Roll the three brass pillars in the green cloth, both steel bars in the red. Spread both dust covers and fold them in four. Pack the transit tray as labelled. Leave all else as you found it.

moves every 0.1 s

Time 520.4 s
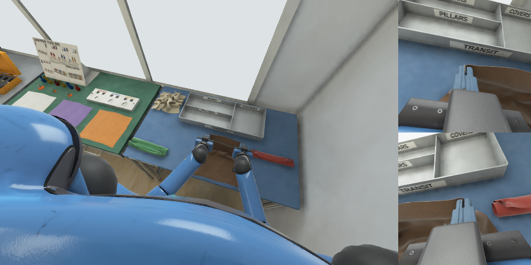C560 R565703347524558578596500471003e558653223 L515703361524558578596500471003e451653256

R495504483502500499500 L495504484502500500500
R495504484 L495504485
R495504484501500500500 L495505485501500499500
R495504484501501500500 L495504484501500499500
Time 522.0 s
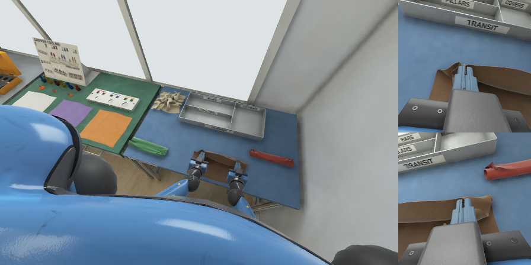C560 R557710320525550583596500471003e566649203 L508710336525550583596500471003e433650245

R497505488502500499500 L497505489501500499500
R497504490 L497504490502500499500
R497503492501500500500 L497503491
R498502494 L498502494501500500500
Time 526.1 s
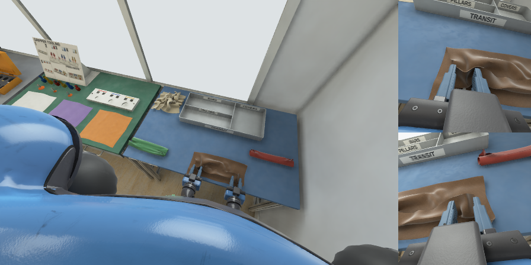C560 R554715302526539588596500471033e582646201 L500715319527540588596500471032e420646253

R503500499499500500509 L497500500500500500509
R503499498 L496499500500500501500
R503499498499500500512 L496499501499500501512
R503499499 L496499501
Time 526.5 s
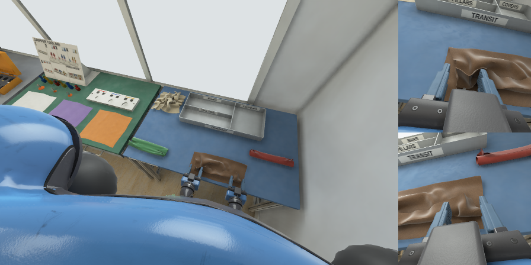C560 R555715301526541588596500471054e582645200 L498715319526541587596500471054e419646251

R503499498499500501500 L496499500499500500500
R503497497497500501500 L497497499497500501500
R503495497496500501500 L497495499496500501500
R502493497494501502500 L496493498494500502500
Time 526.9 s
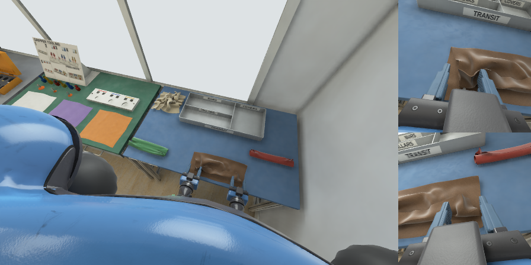C560 R557714300526545585596500471054e582644197 L497714318526545585596500471054e417645249

R502492496493501502500 L496492497493500502500
R501491496493500502500 L497491498493500502500
R500492496494499502500 L497492498494500502500
R501494497495500502500 L498493498495500501500
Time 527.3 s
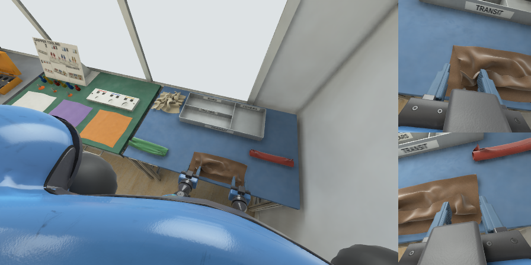C559 R557710299524554580596500471054e582642192 L495710317524554580596500471054e414643246

R501496498497500501500 L499496498497500501500
L500498499
hold
hold
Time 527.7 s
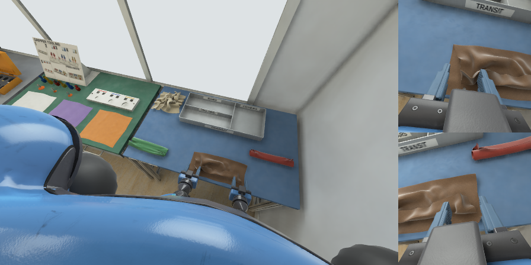C560 R557709298524556579596500471054e581642190 L495709317524556579596500471054e413642245

R499499502497500501500 L501499502497500500500
R499498503495500502506 L503499503495500501506
R499497506491500503500 L507497504491500503500
R499497509488500503511 L509496505488499504511
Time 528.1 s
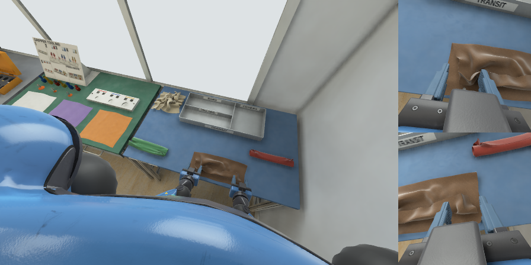C559 R557708300522565573596500471055e577642190 L497708319522565573596500471064e416643242

R498496511486500504500 L511496506486499504500
R498497511484500505500 L511497507484500505500
R498498511484500505500 L511498508484501505500
R498500511484500505504 L511500507484501505504
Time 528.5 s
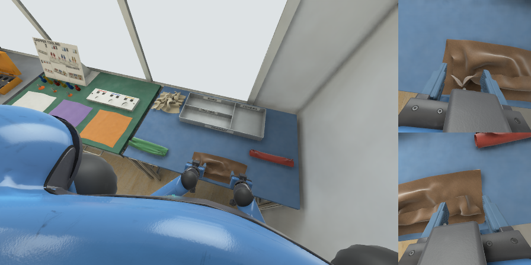C559 R556707305517581556596500471069e567646194 L502707321517581556596500471069e427647241

R498502511484500505500 L510501507484500505500
R498503511484500505500 L509503508484500505500
R499503510484500505500 L509504508484500505500
R499503510484500505505 L509503508484500505505
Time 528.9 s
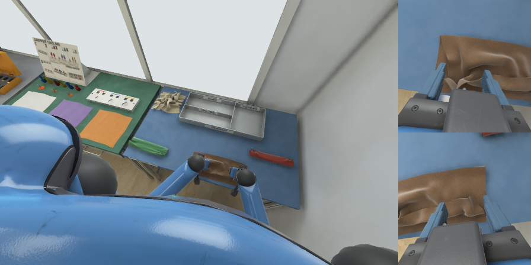C559 R556709310510593535596501471074e560651208 L506709325510593535596500471074e441652248

R499503511484500504500 L509502507484500505500
R499503511483500504500 L509503507484500505500
R498502510484500505500 L509503507484500505500
R499502510485500505500 L508503507484500505500
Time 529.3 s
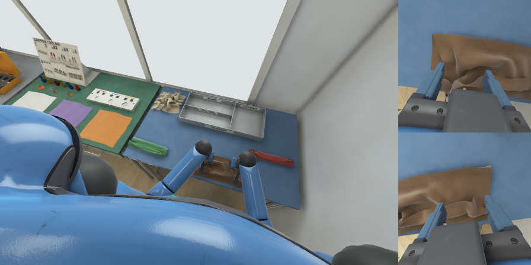C560 R555710314503599511596500471074e558653226 L510710328503599511596500471074e454653259

R499505508485500504500 L507504506486500504500
R499508506486500504500 L506507504487500504500
R499511503488500504500 L503511502488500504500
R500513502490500503500 L502514501490500503500
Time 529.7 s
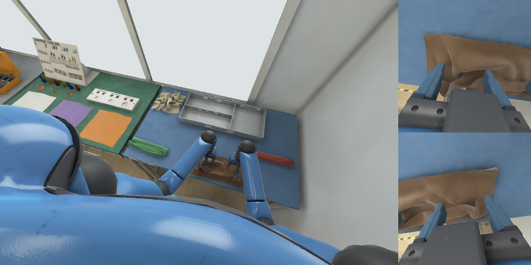C560 R554714316497600491596500471074e557653240 L512714329497600491596500471074e463652271

R500514501492500502500 L501514500492500502500
R499513500494500502500 L501513500494500502500
R499512499496500501500 L500512499496499501500
R500511499 L500511499
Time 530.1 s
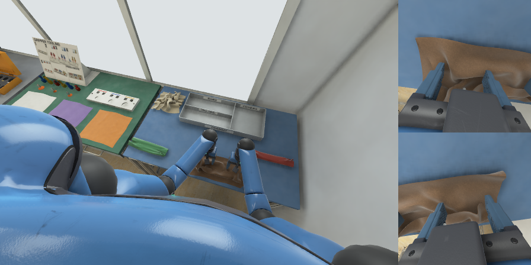C560 R554720317495598483596500471074e557652247 L512720329495598483596500471074e467651276

R500510499 L499510499500500500500
R500508499 L500509499
R500506499 L500507499
R500504500 L500504499
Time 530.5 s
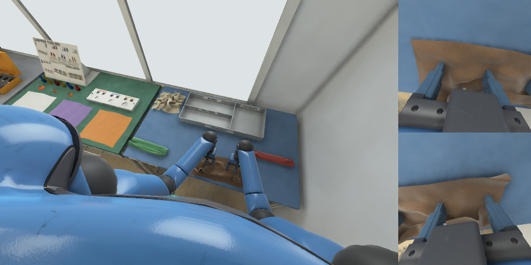C559 R554724316495598483596500471074e557652248 L512724329495598483596500471074e467651277

hold
hold
hold
hold
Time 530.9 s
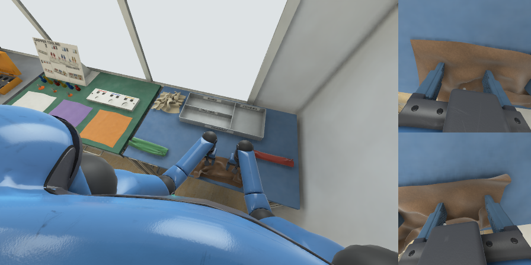C559 R554724317495598483596500471074e557652248 L512724329495599483596500471074e467651277

hold
hold
hold
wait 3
R499500500
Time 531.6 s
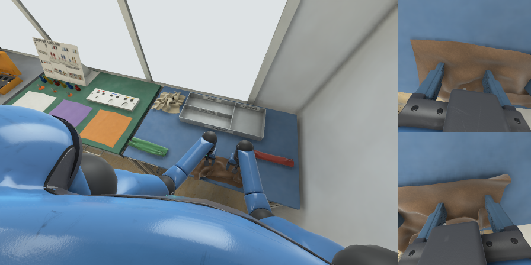C559 R554724317495598483596500471074e557652248 L512724329495598483596500471074e467651277

R498500499501500500500 L500500499501500500500
R497500499503500500500 L499499498502500499500
R495499498504500499500 L499499497503500499500
R495498497503500499500 L499498497504500499500
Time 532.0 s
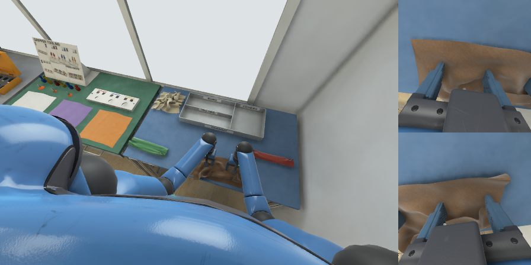C560 R553724316496599487596500471074e557652245 L512724328496599486596500471074e465652274

R495498496503500499500 L498498496503500499500
R496499494 L497499494502500499500
R498500492501500500500 L497499493
R498500492501500500500 L496500492501500500500
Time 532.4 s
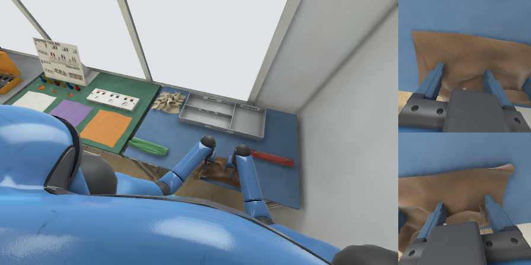C560 R551723314497599490596500471074e557653241 L511723326497599490596500471074e463653270

R498500491 L496500492
R498499490 L495500491
R499500490 L495499491
R499500490501500500500 L495500491
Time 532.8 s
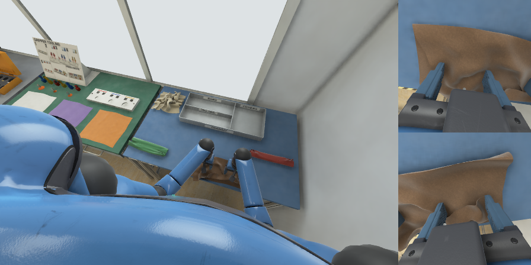C560 R551723309497599490596500471074e557653236 L509723322497599490596500471074e460653267

R499500491 L496500491501500500500
R499500490 L496500491
R499500490 L495500491
R499500490501500500500 L494499492501500499500
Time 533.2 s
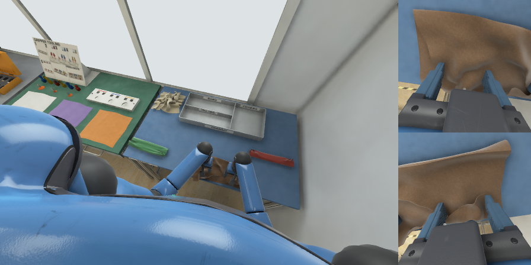C560 R550723305497600491596500471074e557653231 L507723318497600491596501471074e457653263

R499500491 L494500492
R499499490 L494500492
R499500490 L494500492
R500500491501500499500 L494500492501500500500
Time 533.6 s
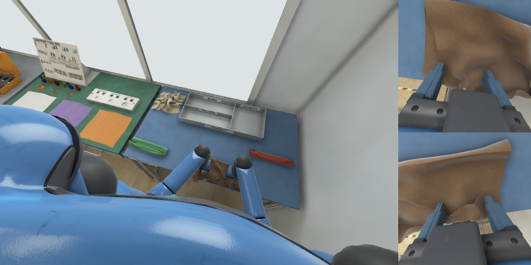C559 R550723301497600492596500471074e558653227 L504723315498600492596500471074e454653259

R500500490 L495500492
R499500490 L495500492
R499499491501500500500 L494499492501500500500
R500499491 L494499492
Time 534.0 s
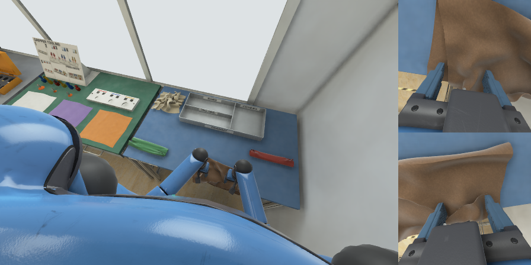C560 R550723297498600494596500471074e558653222 L502723311498600494596500471074e450653256

R500499491501500500500 L495499493
R500497492501500500500 L496497494501500499500
R500494494501500499500 L496494495502500499500
R500491495502500499500 L497491496502500499500
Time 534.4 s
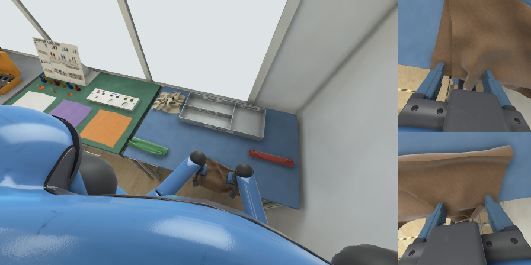C560 R550721293499600495596500471074e559653217 L500721308499600496596500471074e447653252

R500489496502500499500 L498489497502500500500
R500488497502500500500 L499488498502500500500
R500489498502500500500 L499488498502500499500
R500491499 L499491498
